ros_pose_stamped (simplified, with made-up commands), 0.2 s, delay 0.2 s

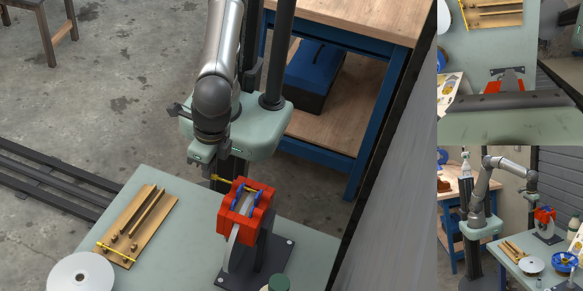R 504 178 235, -1 -2 -100, -100 2 1, 0. Camera 1187 475 1096, -64 -26 -72, -41 91 4
pose: {position: {x: 0.5044, y: 0.1781, z: 0.2354}, orientation: {x: 0.701, y: -0.713, z: 0.004, w: 0.009}}
gripper: {position: 0.0000}

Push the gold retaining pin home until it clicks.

pose: {position: {x: 0.5043, y: 0.2177, z: 0.2355}, orientation: {x: 0.704, y: -0.710, z: -0.002, w: 0.000}}
